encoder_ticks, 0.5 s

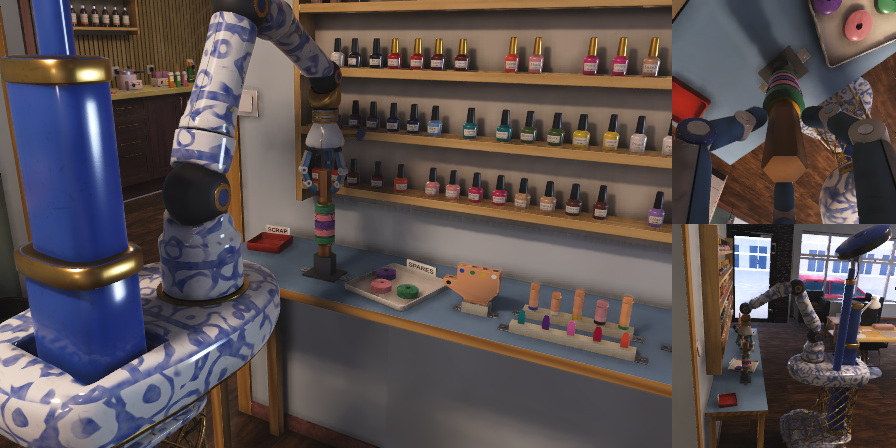R joints -9 21 -5 100 2 60 160, 506 44 229, -1 0 -100, -91 -41 1, 37, tips 0 -26 147, 23 13 147, -24 14 147. Torso joints 448. Base. Camera -602 -709 563, 80 52 -31, 55 -84 0
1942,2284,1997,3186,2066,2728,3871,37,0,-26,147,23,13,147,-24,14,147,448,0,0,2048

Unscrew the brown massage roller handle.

1942,2284,1997,3186,2066,2728,3870,7,0,6,132,-14,-8,124,13,-7,125,448,0,0,2048
